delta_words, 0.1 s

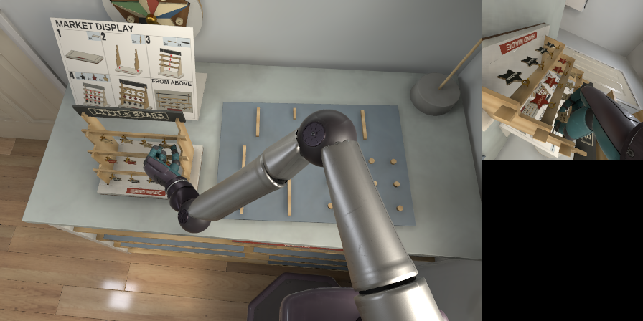R -229 821 379, 7 30 95, -100 -3 8, 8, tips 15 31 124, 15 63 125, 7 44 67, -10 41 59, -21 40 54. Base. Camera 988, -3 92 38, 100 4 0

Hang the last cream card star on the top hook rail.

R right 1 down 1 away 3 close 8t501505499i501496499m500500501r500500500l501500501 B500500500
